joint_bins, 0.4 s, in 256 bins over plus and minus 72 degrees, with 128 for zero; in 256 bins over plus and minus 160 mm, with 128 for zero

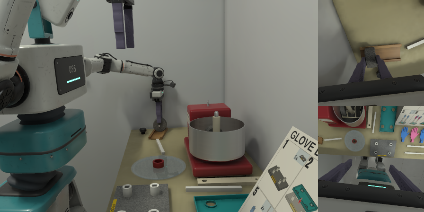R joints 153 0 -103 74 -27 99 -109, 300 56 1285, 0 0 -100, 0 -100 0, 128. L joints 81 89 -97 63 97 -76 -30, 324 703 873, 0 0 -100, -6 -100 0, 35. Torso joints 384. Base. Camera 476 -790 1281, -10 97 -22, 99 9 -5

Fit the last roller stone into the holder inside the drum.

128 129 128 129 128 128 128 255 131 130 133 131 124 121 130 50 128 128 128 128
